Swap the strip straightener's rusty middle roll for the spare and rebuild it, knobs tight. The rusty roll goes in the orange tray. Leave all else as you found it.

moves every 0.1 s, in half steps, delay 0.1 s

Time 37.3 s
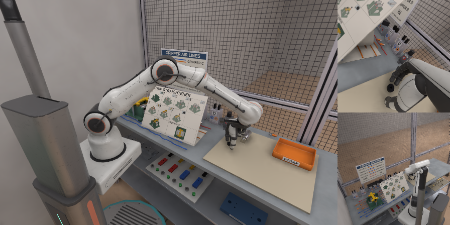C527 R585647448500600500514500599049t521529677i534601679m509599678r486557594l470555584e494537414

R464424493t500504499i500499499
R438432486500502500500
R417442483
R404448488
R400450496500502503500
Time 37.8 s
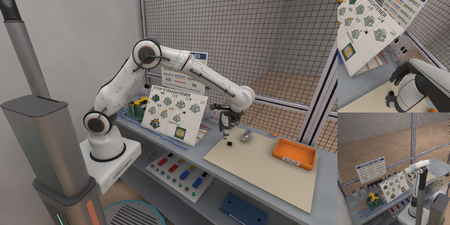C527 R570629445501600500515499599045t521533676i534599678m509599678r486557594l470556584e479522413

R403452505
R400454514
R404458525499500504500
R403462535
R407468546
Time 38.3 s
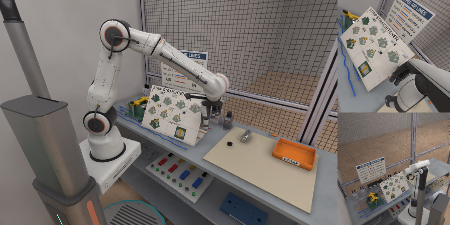C527 R544616449502600500517499599045t521533676i534599678m509599678r486557594l470556584e453507414

R409470553
R414474563
R417478568
R420482571500500503500
R421482569
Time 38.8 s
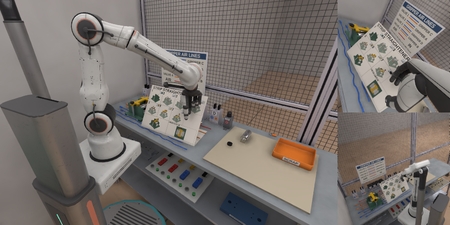C527 R520610465501600499517500599045t521533676i534599678m509599678r486557594l470556584e430501415

R420482571502502501500
R419484572
R417484571502504501500
R417484568503506503500
R415484567504508501500
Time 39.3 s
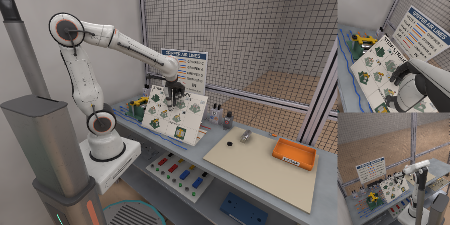C527 R498605485500600498520501598045t521533676i534599678m509599678r486557594l470556584e413501410

R415486564503508500500
R414486563503510500500
R415488561503512500500
R419490557504512501500
R424492551503512503500
